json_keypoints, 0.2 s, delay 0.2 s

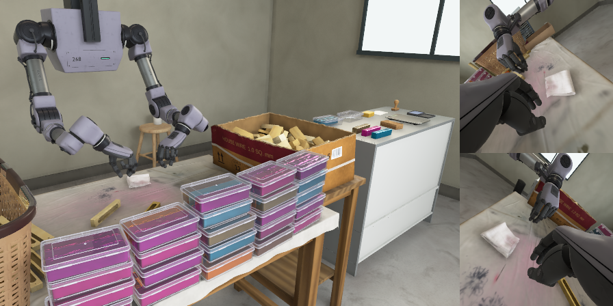R 507 -69 86, 2 8 -100, 17 98 8, 14, tips 15 32 124, 22 61 125, 5 61 125, -11 40 66, -27 37 60. L 477 126 73, 2 -9 -100, -18 98 -9, 22, tips 15 -29 124, 22 -65 125, 5 -66 125, -11 -40 66, -27 -38 59. Base. Camera 1687 -550 589, -73 61 -32, 63 77 2
{"right": {"points": [505.3, -78.9, 206.0, 504.2, -85.8, 85.0, 510.2, -52.2, 87.9], "thumb": [14.9, 32.1, 124.1], "index": [21.7, 61.4, 125.3], "middle": [5.0, 61.3, 124.8], "ring": [-11.3, 40.1, 66.3], "little": [-27.0, 37.2, 59.6]}, "left": {"points": [474.2, 137.0, 192.2, 472.9, 146.8, 70.7, 480.5, 105.7, 74.6], "thumb": [15.1, -28.6, 124.1], "index": [22.1, -65.1, 125.0], "middle": [5.0, -65.9, 125.1], "ring": [-11.3, -39.9, 66.0], "little": [-27.0, -37.5, 59.3]}, "base": [0.0, 0.0, 0.000]}

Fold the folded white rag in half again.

{"right": {"points": [504.9, -79.2, 205.9, 503.8, -86.0, 84.9, 509.7, -52.4, 87.8], "thumb": [14.9, 31.4, 124.5], "index": [21.6, 61.4, 125.3], "middle": [5.0, 61.9, 124.8], "ring": [-11.3, 40.0, 66.3], "little": [-27.1, 37.1, 59.5]}, "left": {"points": [465.9, 117.6, 188.1, 464.7, 127.1, 67.0, 470.4, 88.8, 70.1], "thumb": [15.1, -31.6, 124.1], "index": [22.1, -63.1, 125.0], "middle": [5.0, -62.9, 125.1], "ring": [-11.7, -40.3, 65.5], "little": [-27.3, -37.4, 59.3]}, "base": [-0.1, 0.0, 0.000]}
